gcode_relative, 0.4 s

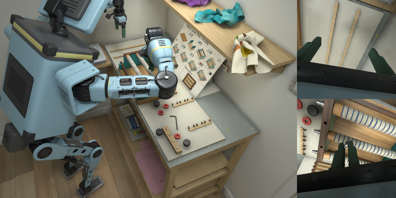R 498 -217 179, -1 1 -100, -21 98 1, 9. L 624 216 171, 0 0 -100, 29 96 0, 110. Base. Camera -256 -940 992, 50 49 -71, 72 -69 3

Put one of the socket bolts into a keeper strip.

T1 G91 G1 X45.4 Y79.0 Z-0.6 A-0.1 B0.0 C5.5 S0.0
